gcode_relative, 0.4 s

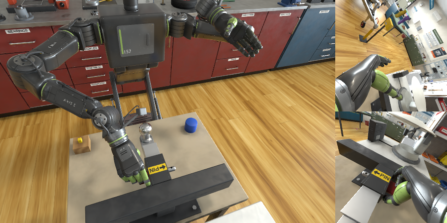R 641 -109 857, 15 30 -94, 98 6 17, 38, tips 15 13 125, 15 88 125, 6 43 74, -10 41 66, -21 39 59. L 472 260 1190, 92 -37 -10, -32 -89 33, 96, tips 15 12 123, 21 -106 124, 4 -106 125, -13 -107 122, -28 -104 102. Base. Camera 922 -158 1427, -66 27 -70, 33 94 5

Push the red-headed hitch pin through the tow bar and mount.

T1 G91 G1 X-6.5 Y-12.9 Z32.8 A0.0 B-0.4 C0.7 S37.0
T1 M100 (index) -1.2 -6.7 -0.1
T2 G91 G1 X0.3 Y0.6 Z-0.2
